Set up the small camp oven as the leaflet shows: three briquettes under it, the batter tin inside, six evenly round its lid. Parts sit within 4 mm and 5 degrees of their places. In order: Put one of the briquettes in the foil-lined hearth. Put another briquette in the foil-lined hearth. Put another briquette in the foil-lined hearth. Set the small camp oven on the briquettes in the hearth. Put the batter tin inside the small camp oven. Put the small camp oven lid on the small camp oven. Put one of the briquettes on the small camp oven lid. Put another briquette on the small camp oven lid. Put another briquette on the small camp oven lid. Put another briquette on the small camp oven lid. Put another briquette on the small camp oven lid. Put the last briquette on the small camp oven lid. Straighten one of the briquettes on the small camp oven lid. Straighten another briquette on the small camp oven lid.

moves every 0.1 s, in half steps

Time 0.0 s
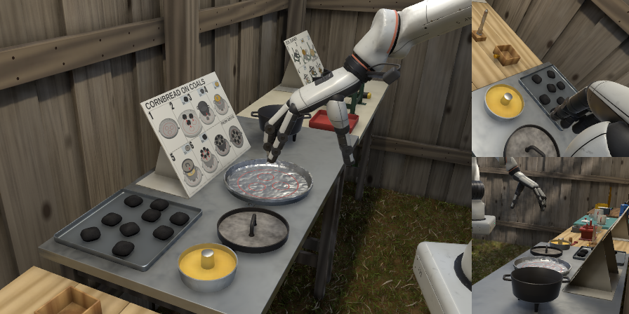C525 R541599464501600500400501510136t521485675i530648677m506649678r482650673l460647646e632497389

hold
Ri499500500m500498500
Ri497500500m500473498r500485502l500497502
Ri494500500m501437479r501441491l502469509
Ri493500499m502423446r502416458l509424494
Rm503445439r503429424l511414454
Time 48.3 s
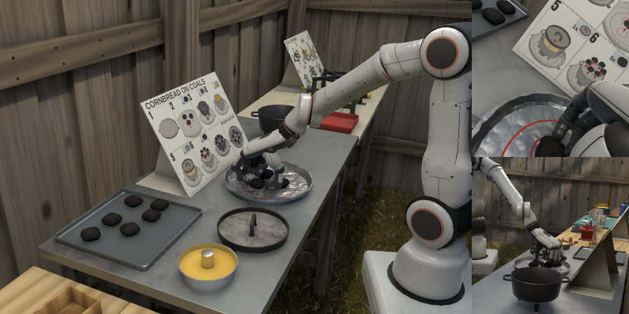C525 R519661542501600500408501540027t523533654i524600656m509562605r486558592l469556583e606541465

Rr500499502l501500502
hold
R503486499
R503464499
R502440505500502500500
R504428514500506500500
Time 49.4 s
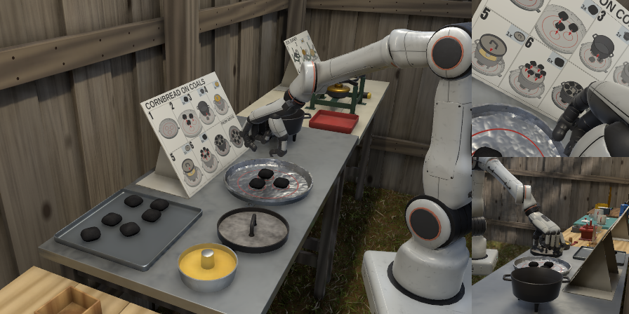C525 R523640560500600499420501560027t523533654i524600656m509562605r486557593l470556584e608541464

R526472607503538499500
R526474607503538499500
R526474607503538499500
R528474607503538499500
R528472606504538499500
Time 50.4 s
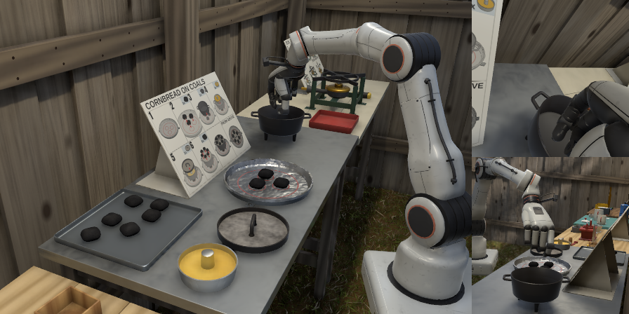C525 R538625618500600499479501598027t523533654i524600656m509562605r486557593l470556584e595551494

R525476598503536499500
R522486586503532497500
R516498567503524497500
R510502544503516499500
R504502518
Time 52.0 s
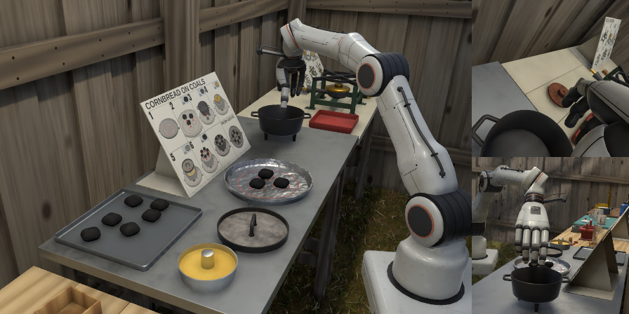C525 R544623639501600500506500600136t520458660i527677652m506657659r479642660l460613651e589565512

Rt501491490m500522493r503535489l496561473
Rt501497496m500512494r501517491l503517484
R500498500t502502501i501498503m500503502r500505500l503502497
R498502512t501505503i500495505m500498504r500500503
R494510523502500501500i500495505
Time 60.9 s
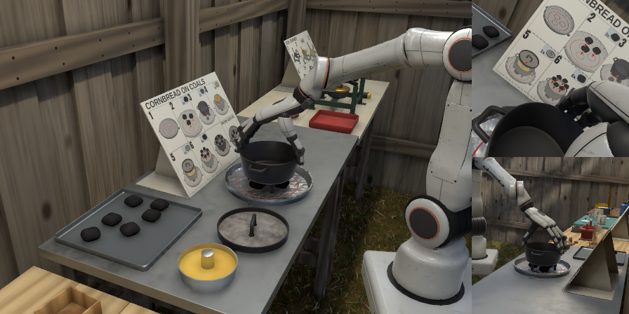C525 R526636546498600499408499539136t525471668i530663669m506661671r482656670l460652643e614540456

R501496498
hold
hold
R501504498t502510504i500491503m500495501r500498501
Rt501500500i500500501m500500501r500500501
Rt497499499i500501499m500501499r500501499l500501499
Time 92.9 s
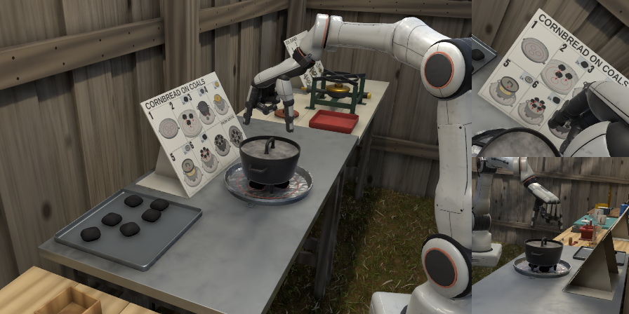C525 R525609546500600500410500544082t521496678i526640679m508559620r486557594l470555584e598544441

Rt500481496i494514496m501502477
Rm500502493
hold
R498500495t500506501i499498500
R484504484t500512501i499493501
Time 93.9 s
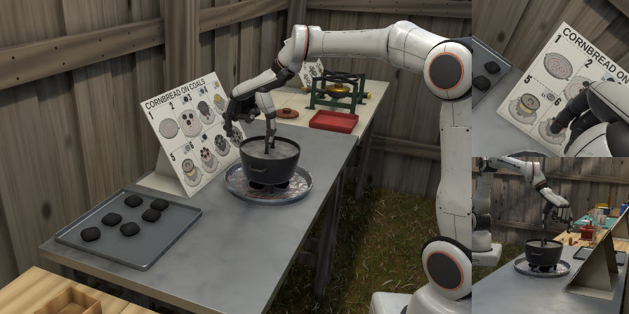C525 R510614532500600500410500543065t521508677i521626678m509562606r486557594l470555584e597543435

R426526421502498501500t500512500i500489500
R426526423t500509497i500488493
R425526425499498502500t500509492i500488488
R422528426t501510485i502488481
R418528431499498502500t501507486i501496491
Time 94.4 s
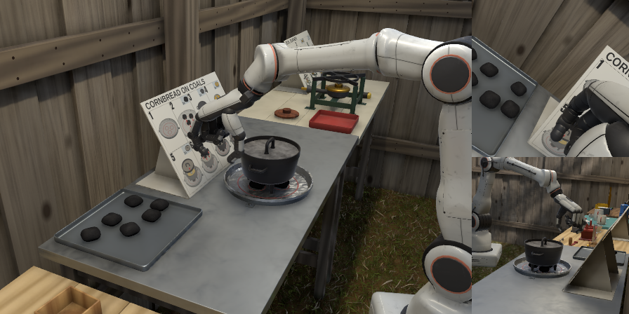C525 R487623510501600500409501542033t522528665i523603662m509562606r486557594l470555584e594543431

R415528436499498502500t500503492i501497492
R413530446499498502500t501508492i501494496
R410538453t500502495i500499497
R411548464499498502500t502500496
R415556472t502497499
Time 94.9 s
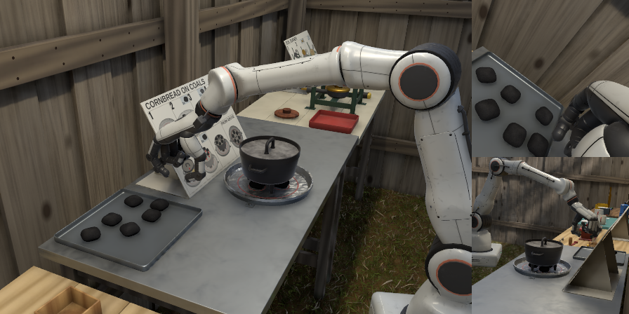C525 R462634497502600500408502540029t524532655i523602657m509562606r486557594l470555584e581546434

R419560482501498504500t501499500
R429560490t499500500
R447554494
R468544499
R487524502
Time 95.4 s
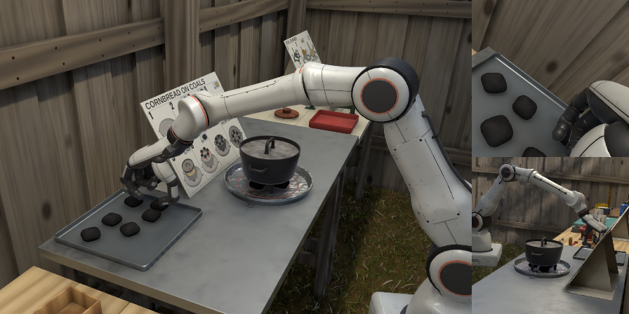C525 R447649495501600500408501539029t523531655i523602657m509562606r486557594l470555584e567554439

hold
hold
hold
R502500501500500500500
hold
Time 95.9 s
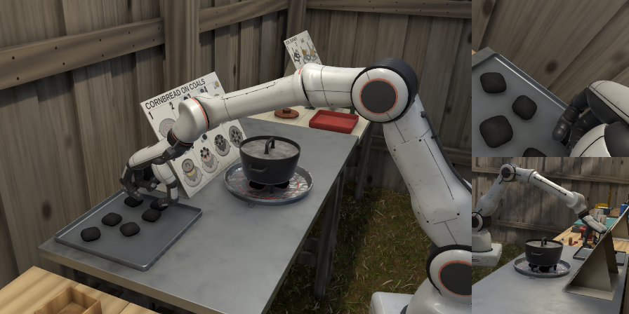C525 R447649495500600500408500539029t523531655i523602657m509562606r486557594l470555584e567554439

R502512501
R504534501
R504548501
R502546501
R502534501500500500500
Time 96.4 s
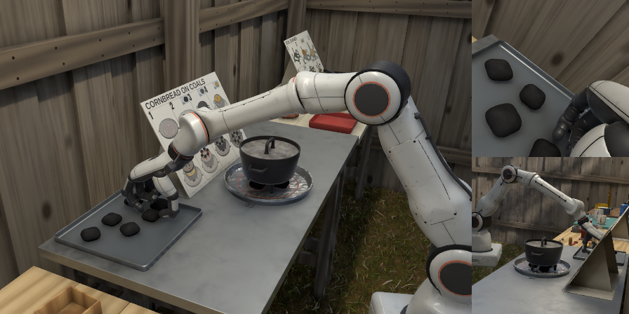C525 R447659495500600500408500539029t523531655i523602657m509562606r486557594l470555584e565556441

R503524499
R503512499
hold
hold
hold
Rt501505499i501495500
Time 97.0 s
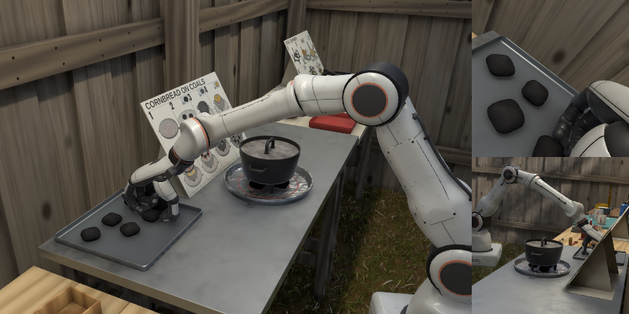C525 R447661496500600500408500540029t523531655i523601657m509562606r486557594l470555584e564557441

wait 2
R503504497t500501500i500499500
Rt500503499i500498499m500500498r500501499l500500499
Rt500505499i500496499m500499495r500500496l501500496
hold
Rm500500495r500500496l501501496
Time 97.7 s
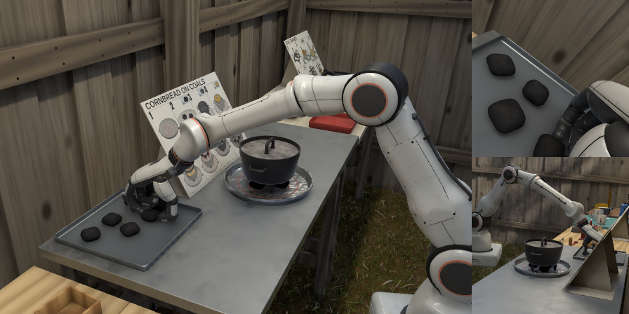C525 R447661496500600500408500540022t524536655i524598655m509561602r486557590l470555581e564557441

Rm500500495r500500496l501501496
Rr499500496
Rm500500496r499501496l500501497
R503496499m500500496r500501496l500501497
R503486499
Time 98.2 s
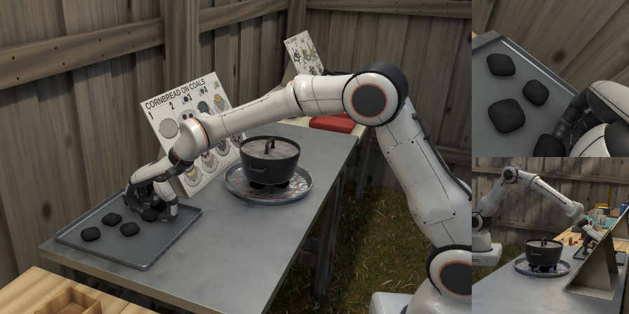C525 R447661495500600500408500540022t524536655i524598656m509562595r486557584l470557576e564557441

R503470499i501495499m500500496r500501496l500501497
R503456499
R503456499m500501497r499502498l500501498
R500462500
R500472500t500505499m500502498r499502499l500501499
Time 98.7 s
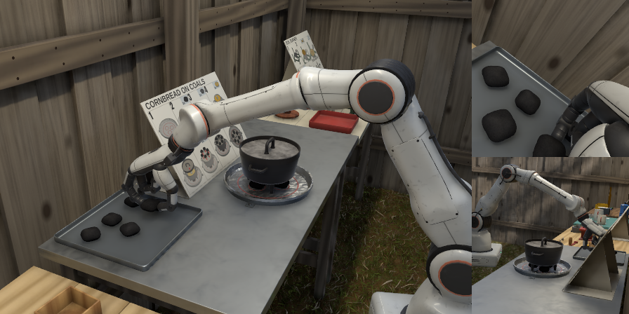C525 R447652495500600500408500540023t524536655i524597656m509562590r486559581l469559573e566555440

hold
R503496499r500502499
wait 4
R502498501
hold
hold
hold
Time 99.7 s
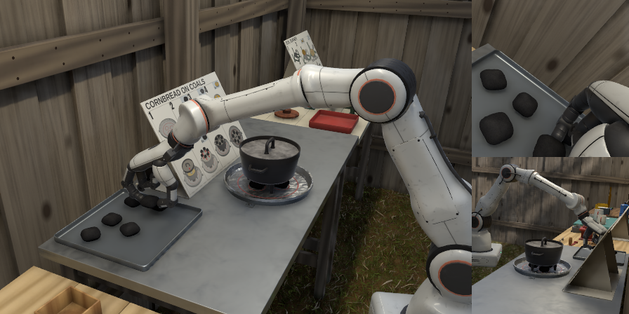C525 R447650496500600500408501539023t523536655i524597656m509564589r486561580l469559572e566555440

R520488509500510500500
R540478518500522500500
R555468526500530500500
R560464530500536500500
R562462535500538500500
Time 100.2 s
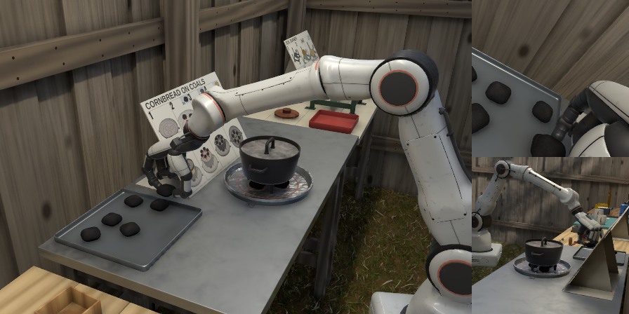C525 R458645501499600499418500558023t523536655i524597656m509564589r486561580l469559572e574550437

R565464538501538498500
R565468538501538496500
R563468539501538496500
R560472540501538498500t501505498i500496499
R559476542501536498500
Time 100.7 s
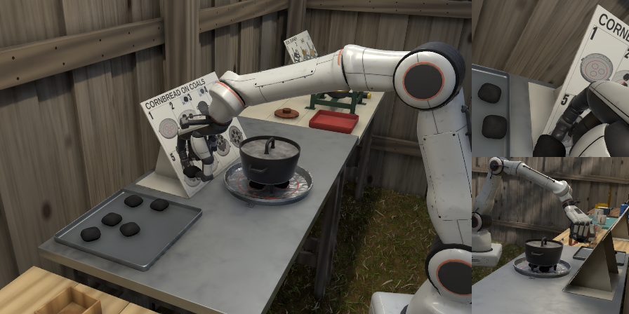C525 R476636512499600499447500585023t524536655i524597656m509564589r486561580l469559572e583546433

R559480544501536496500
R559480544501538496500
R556480545501538496500
R555478547501536496500
R553480548501538498500
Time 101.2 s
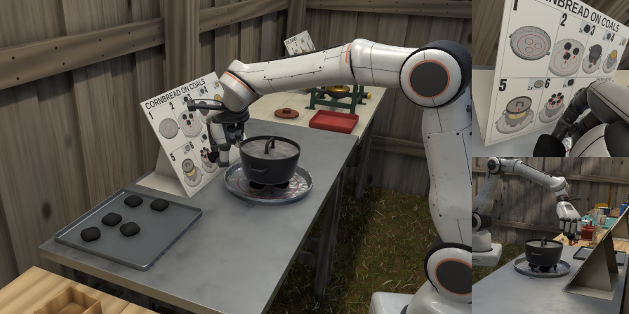C525 R489631523499600499475500597023t524537654i524598656m509564589r486561580l469559572e585545433

R552480552501538498500
R550482552499538497500
R550482552499538497500
R549484553501538496500
R548486555501536496500
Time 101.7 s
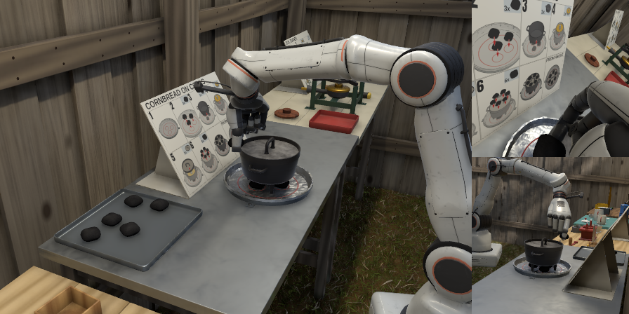C525 R504626539499600499514501599023t524537654i524598656m509564589r486561580l469559572e583547438

R546490557501536498500
R543492558501538498500
R538498549501534498500
R531506543501528498500
R518506526501516498500
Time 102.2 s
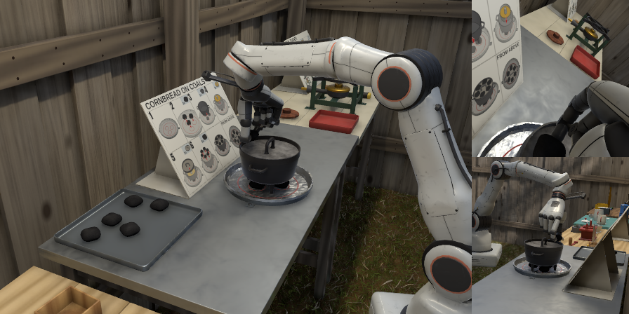C525 R514626552499600499543501590023t524537654i524598656m509564589r486561580l469559572e578551447

hold
hold
R501496496
hold
hold
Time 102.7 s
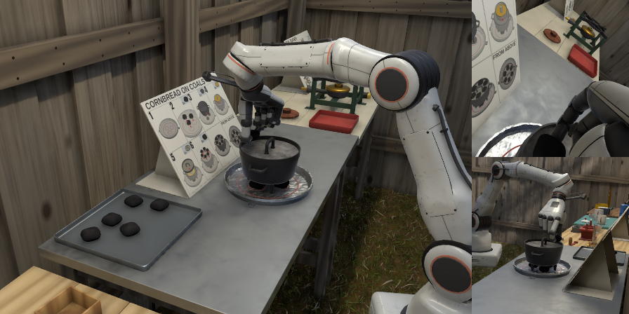C525 R514626552500600499543501590023t524537654i524598656m509564589r486561580l469559572e578552448

R503516499503498499500
R503532497503496499500
R503534497
R503522499t500503499i500496499
R501510498t500501500i500499500
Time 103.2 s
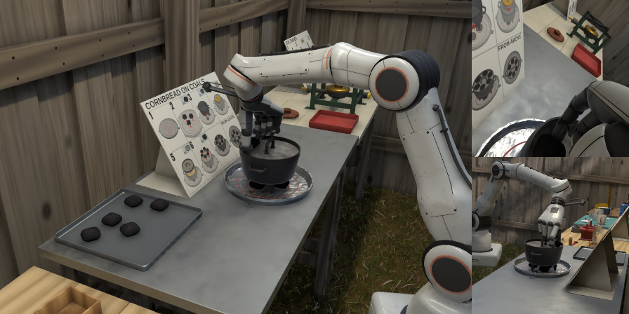C525 R515633552500600500542500591023t524536654i524598657m509564589r486561580l469559572e578552448

Rt500499500i500501500
Rt500499500i500501500
Rt500498500i500502500
Rt500498500
hold
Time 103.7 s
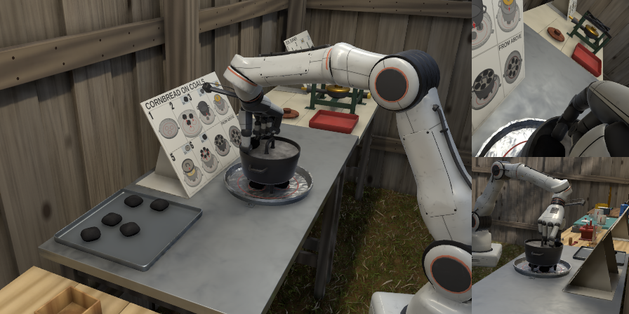C525 R514633552500600500541500591027t523534655i523600657m509564589r486561580l469559572e578552448

hold
Rt500499500
Rt500499500
hold
Rt500499500
hold
R503494499
R503476499
R501452496m500499502r500499501l500499501
R496436488500496500500m500499508r501496504l500498505
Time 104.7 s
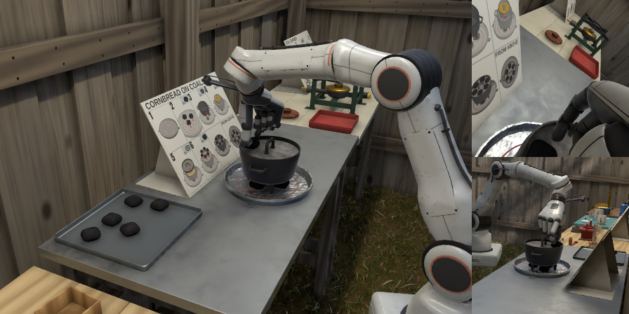C525 R514626552500600501541499591028t523533654i523600657m509563590r486560580l469559573e578551447

R489436477500492500500t500498501i500501500m500499508r500497509l500498504
R477456456500482500500m500500509r500498508l501498508
R465480430500474500500m500500508l501500505
R457502413500468500500m500499507r500500503l500501504
R453510405500464500500r500500503l500500502
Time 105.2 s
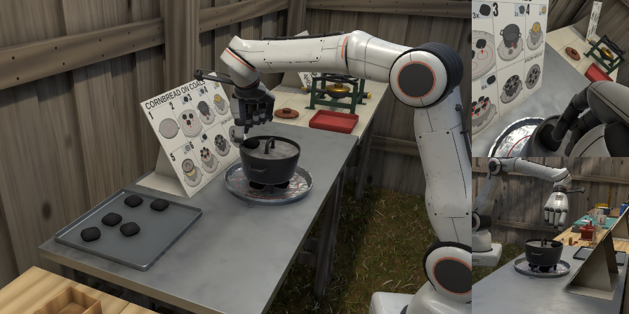C525 R505620536501600501520499598029t523531655i523601657m509562604r486557590l469558581e583547438

R451514404498464499500l500500502
R447514403497464501500m500500501r500500503
R444516406497462501500l501499501
R441514409499462502500l501499501
R433516415499462502500
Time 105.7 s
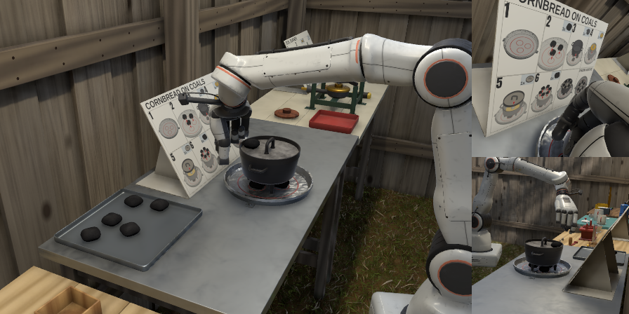C525 R490624511501600501485499599029t524531655i523601657m509562605r486557593l470556584e588543428

R423516424497464501500l501499501
R413516440497464501500
R405514456497462503500
R397514478497462503500
R394514499499464504500
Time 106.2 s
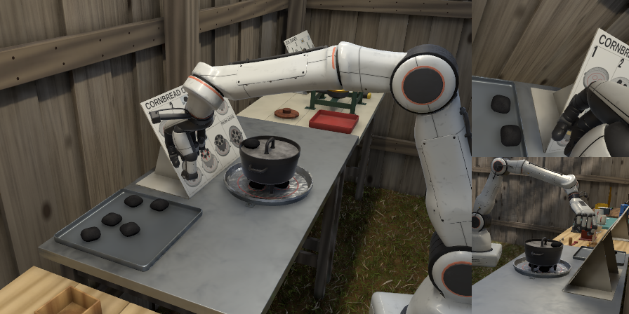C525 R464628499502600501452500588029t524531655i523601657m509562605r486557593l470555584e579546430

R392516517499462504500
R398520532499462504500
R406532543499466504500
R420546546500470506500
R437562541500476506500
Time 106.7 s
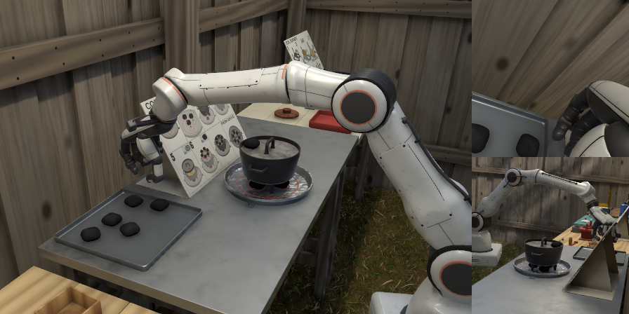C525 R441636506503600500428502569029t524531655i523601657m509562605r486557594l470555584e559560441

R451574536500480506500
R467568527500486506500
R481552519501492504500
R492526510
hold
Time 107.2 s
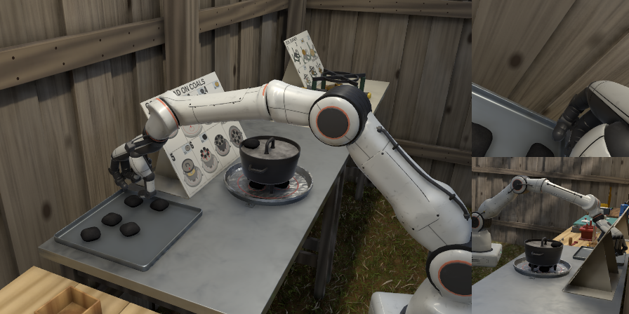C525 R432652512502600500420501560029t524531655i523601657m509562605r486557594l470555584e551569448

hold
R501498503
R501502503
R499518504499500502500
R497534503
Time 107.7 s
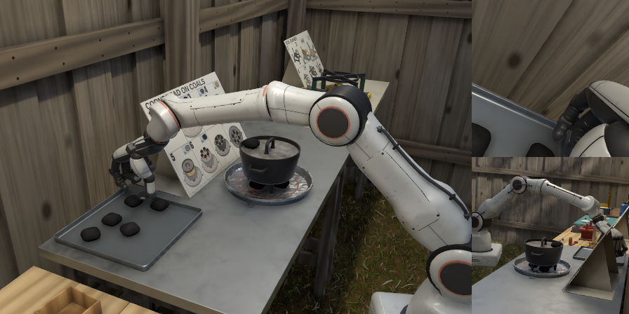C525 R432654513500600500420500560029t524531655i523601657m509562605r486557594l470555584e551569448

R497538501499502502500
R500530500
R502522501
R503516499
R501506498
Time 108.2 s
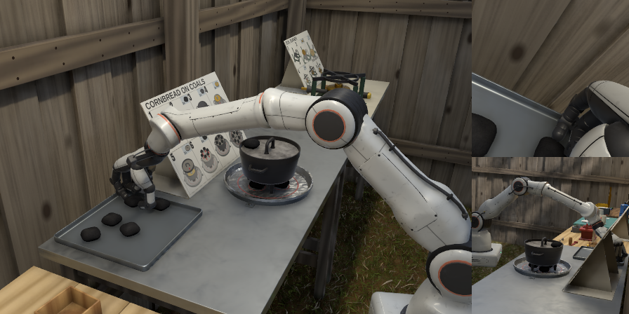C525 R431661513499600500421500561029t524531655i524601656m509562605r486557594l470555584e550571449

Ri499501501
R503504499t499500501
Rt500503499i500497500
Rt501505499i501495500
hold
Rt500506500i500496500
Rt500503500i500499500m500500499
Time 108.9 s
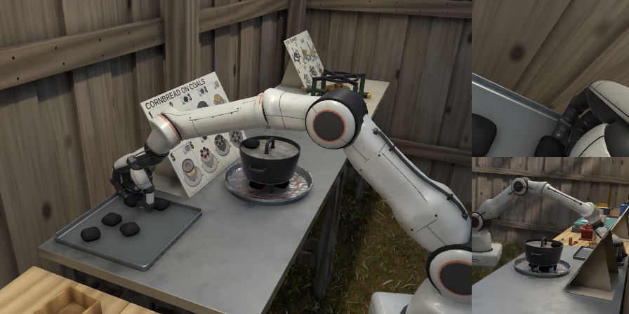C525 R431661513499600500421499561024t524535655i524597656m509562605r486557594l470555584e549571449

Rt499504499i500497499m500500496r499500496l500501497
Rt500504499m500499495l501500496
Rt500505499i501496499m500500495r500500496l501501496
Rm500500495r500500496l501501496
Rm500500496r500501496
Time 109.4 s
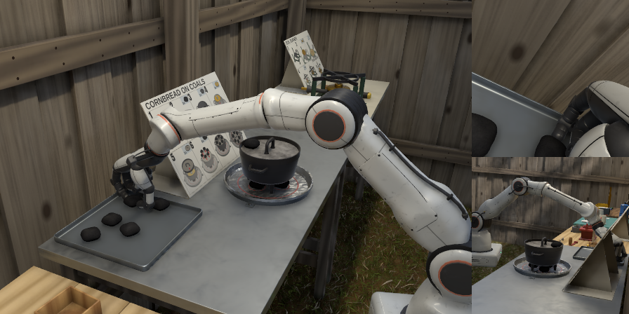C525 R431661513499600500421500561022t524536655i524597656m509562599r486557589l470557580e549571449

Rm500500496r500501496l500501497
R503500499m500500496r500501496l500501497
R503492499m500500496r500501496l500501497
R503478499m500500496r500501496l500501497
R503462499
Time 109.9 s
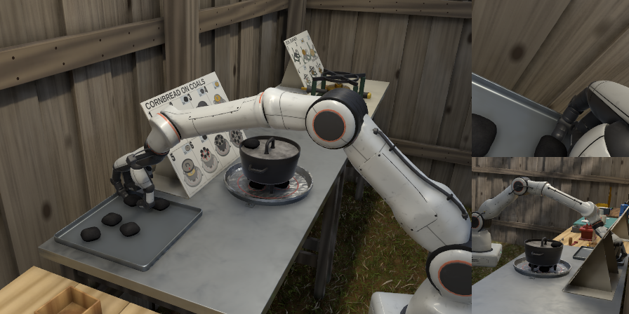C525 R431660513500600500421500561022t524536655i524597656m509562592r486558582l469558575e550571449

R503454499m500501497r499502498l500501498
R503460499
R500466500m500502498r499502498
R500478500
hold
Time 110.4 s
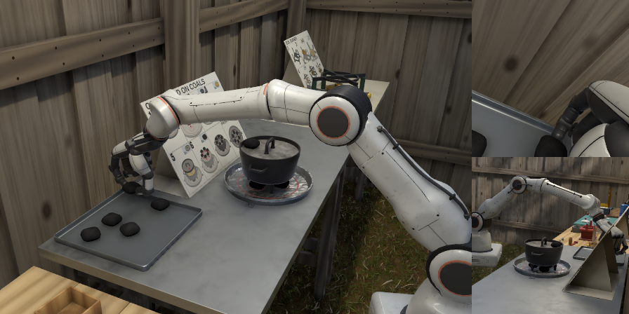C525 R431650513499600500421500561023t524536655i524597656m509564589r485560580l469559573e551569448

hold
hold
R508476494
R513450492
R519420490
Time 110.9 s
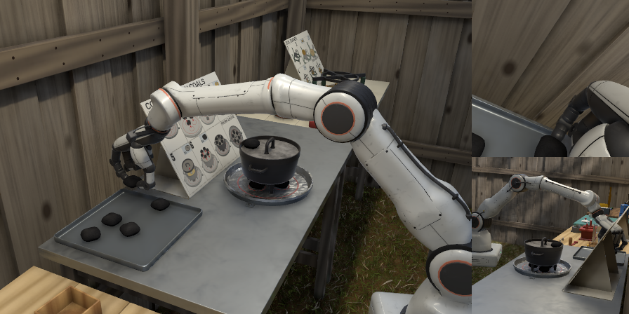C525 R433643512499600500421500561023t524536655i524597656m509564589r485560580l469559573e553567447

R522410485500502500500
R530404481
R540410476501502498500
R559432470499504497500
R577456463499506497500
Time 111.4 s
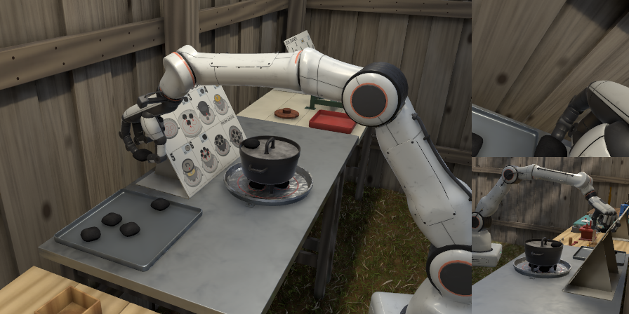C525 R444622506499600500423499564023t524536655i524597656m509564589r485560580l469559573e564557441

R594478463499506497500
R606488465499506497500
R612494478499506497500
R612494489499506497500
R611494503499508497500
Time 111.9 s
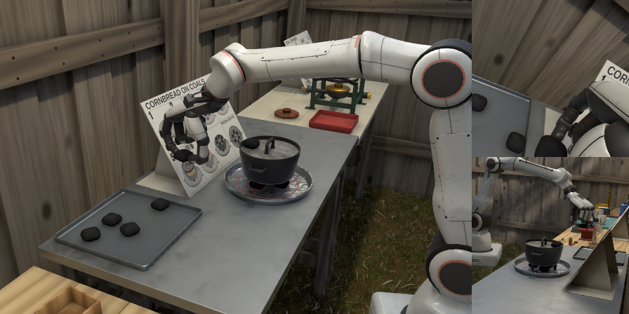C525 R472619499498600500427498568023t524536655i524597656m509564589r485560580l469559573e588544429

R612494519499508497500
R606494536499506496500
R602494547498506495500
R596494559499508497500
R590494568499508497500
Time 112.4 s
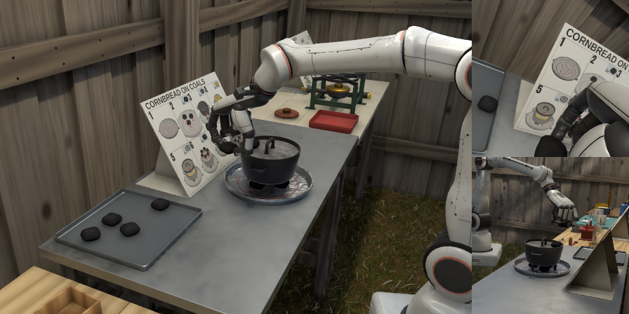C525 R500618511498600500432499573023t524536655i524597656m509564589r485560580l469559573e603541422

R585494577499506496500
R579494581501506496500
R576494584501508498500
R572492585501508498500
R569492586501508498500
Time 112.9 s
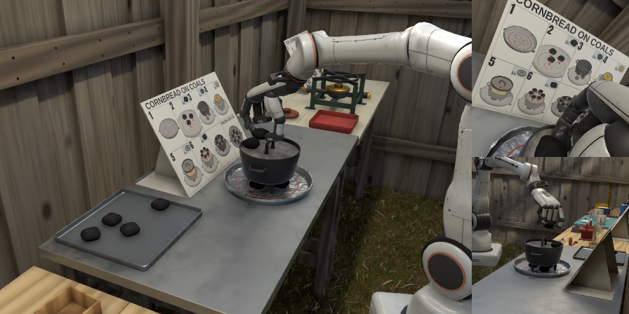C525 R521616533499600499436500577023t524536655i524597656m509564589r485560580l469559573e603541424

R569494588501508498500
R569496588503508499500
R566500583503506499500
R553514566503506499500
R538532548
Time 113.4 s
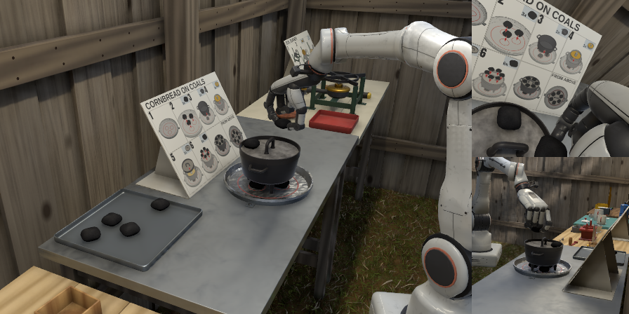C525 R537617553499600499441500580023t524536655i524597656m509564589r485560580l469559573e601542435

R521544524
R509548510503502499500
R502530501
hold
hold
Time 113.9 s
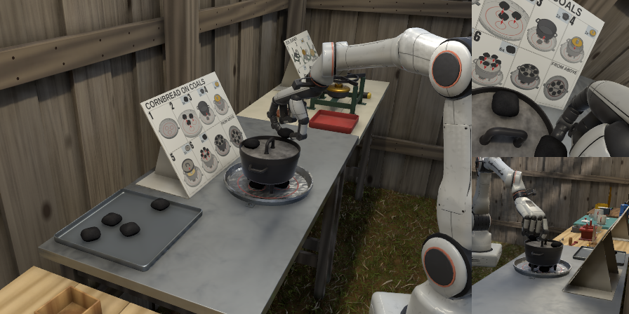C525 R540626557500600500441500581023t524536655i524597656m509564589r485560580l469559573e601543438

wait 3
R499500497
hold
hold
Rt501504498i500496499
hold
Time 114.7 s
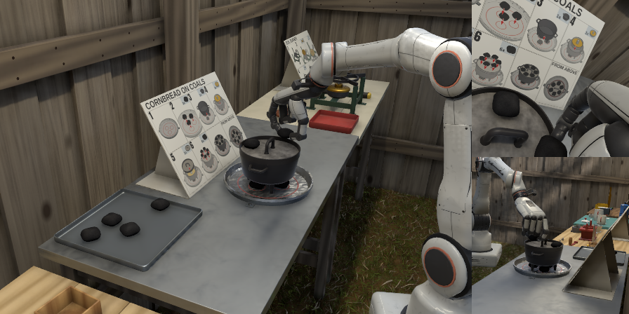C525 R539626557500600500442500581023t524536655i524597656m509564589r485560580l469559573e601543438

hold
R499512496
R498526493498500499500
R498530493
R499522497
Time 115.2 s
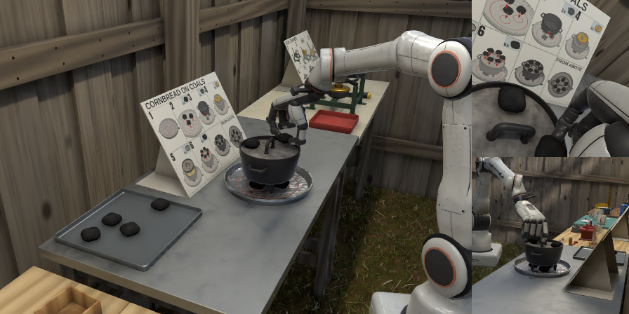C525 R539630556500600499441501581023t524536654i524598656m509564589r485560580l469559573e600543438

R501514498
R501512498t500503499i500497499
Rt500501500i500499500
Rt500499500i500501500
Rt500499500i500501500
